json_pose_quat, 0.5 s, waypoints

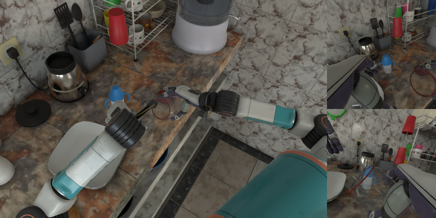R 582 74 132, 11 60 -79, 85 35 39, 75, tips 14 3 123, 21 96 121, 4 90 123, -12 92 120, -29 91 104. L 505 207 207, 26 -40 -88, -85 -53 -1, 89, tips 15 5 122, 21 -99 121, 4 -100 123, -12 -100 120, -27 -96 101. Camera 3 248 886, 60 -16 -79, -22 -97 4
{"right": {"position": [0.582, 0.074, 0.132], "rotation": [0.112, -0.479, -0.815, -0.305], "gripper": 0.075, "thumb": [0.014, 0.003, 0.123], "index": [0.021, 0.096, 0.121], "middle": [0.004, 0.090, 0.123], "ring": [-0.012, 0.092, 0.120], "little": [-0.029, 0.091, 0.104]}, "left": {"position": [0.505, 0.207, 0.207], "rotation": [0.117, 0.847, -0.471, 0.219], "gripper": 0.089, "thumb": [0.015, 0.005, 0.122], "index": [0.021, -0.099, 0.121], "middle": [0.004, -0.100, 0.123], "ring": [-0.012, -0.100, 0.120], "little": [-0.027, -0.096, 0.101]}}

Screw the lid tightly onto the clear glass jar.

{"right": {"position": [0.540, -0.030, 0.117], "rotation": [0.379, -0.485, -0.696, -0.370], "gripper": 0.059, "thumb": [0.016, 0.053, 0.107], "index": [0.021, 0.077, 0.124], "middle": [0.005, 0.074, 0.121], "ring": [-0.012, 0.084, 0.121], "little": [-0.029, 0.086, 0.105]}, "left": {"position": [0.598, 0.129, 0.153], "rotation": [0.068, 0.771, -0.620, 0.128], "middle": [0.004, -0.099, 0.123]}}
